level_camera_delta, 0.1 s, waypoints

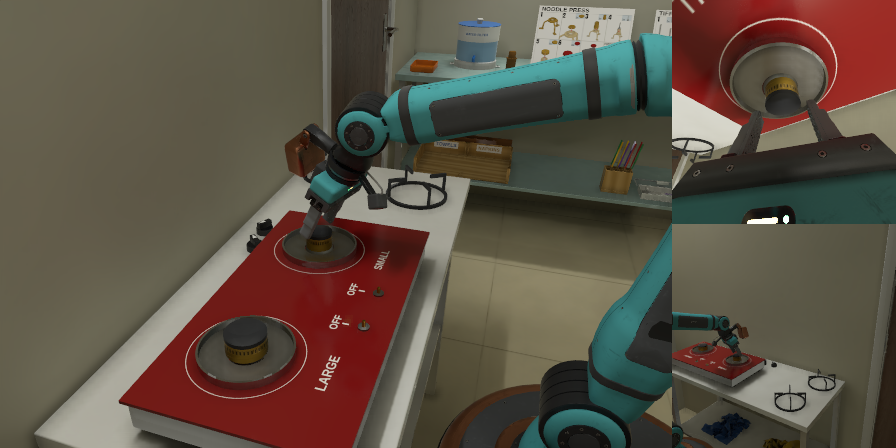R -30 465 867, -36 91 23, -55 0 -84, 62. Camera 593, 0 47 88, 100 0 0

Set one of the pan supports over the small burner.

R500480570500501500500
